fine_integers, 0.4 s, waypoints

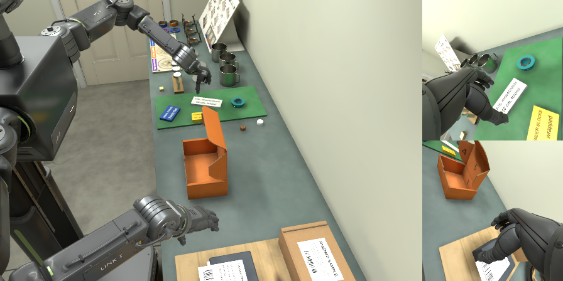R 474 -250 182, 0 0 -100, 73 68 0, 62, tips 12 2 105, 18 76 105, 3 76 105, -11 77 102, -23 78 91. L 480 455 118, 0 0 -100, -50 -87 1, 67, tips 12 1 104, 18 -79 105, 4 -79 105, -11 -80 102, -23 -80 90. Base. Camera 523 -674 889, -1 72 -69, 100 0 -2
47365,-25027,18168,-12550,-28787,16,6170,1220,201,10465,1753,7623,10505,349,7640,10510,-1066,7690,10200,-2311,7821,9056,47952,45480,11812,30302,-8085,-28,6705,1225,79,10424,1776,-7874,10519,351,-7899,10492,-1077,-7965,10246,-2331,-7957,9001,0,0,0

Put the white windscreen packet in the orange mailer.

47368,-25021,18162,-12550,-28791,9,6206,1225,174,10463,1749,7642,10503,352,7659,10511,-1063,7709,10199,-2311,7833,9062,49457,48000,9207,31238,-3519,-60,6839,1230,118,10425,1775,-8049,10518,353,-7920,10492,-1075,-8019,10245,-2341,-8081,8892,20,-7,-1
